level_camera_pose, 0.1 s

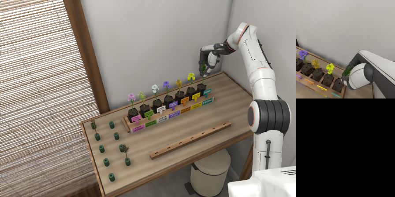R 223 742 952, -24 96 -14, -40 3 92, 0, tips 22 55 176, 23 75 178, 9 64 89, -14 61 80, -31 60 72. Base. Camera 918, -5 68 73, 100 8 0
R556685488476596486460503592000t500500500i500500500m500500500r500500500l500500500 B500500500

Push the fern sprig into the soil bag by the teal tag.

R555687488476596487460502592001t501507498i501493498l501500500
